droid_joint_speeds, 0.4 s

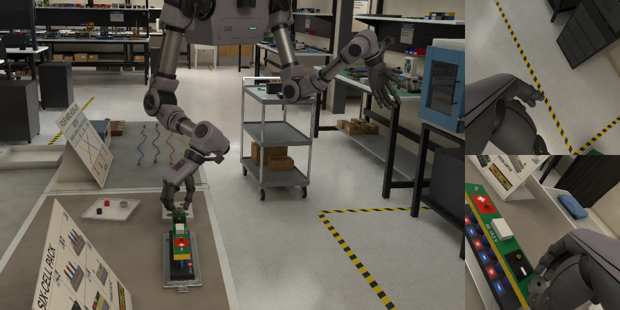R joints -13 11 93 -25 -88 102, 299 -449 112, -1 1 -100, -14 -99 0, 26, tips 15 26 125, 22 68 126, 5 66 126, -12 42 56, -28 40 51. L joints 17 0 114 -20 -106 141, 526 349 388, 81 -4 -58, 45 -61 66, 96, tips 15 12 123, 26 -105 124, 5 -106 125, -16 -106 122, -40 -102 103. Torso joints 766. Base. Camera 1371 -1272 672, -69 67 -29, 69 72 2

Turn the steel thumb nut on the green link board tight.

[-0.61, 0.41, 0.33, 0.40, 1.40, -1.44, 0.62, 0.000, -0.005, 0.000, 0.001, 0.005, 0.000, 0.000, 0.009, 0.000, 0.001, -0.004, 0.019, 0.000, -0.005, 0.016, 0.00, 0.00, 0.00, 0.00, 0.00, 0.00, 0.00, 0.000, 0.000, 0.000, 0.000, 0.000, 0.000, 0.000, 0.000, 0.000, 0.000, 0.000, 0.000, 0.000, 0.000, 0.000, 0.000, 0.000, 0.000, 0.000]
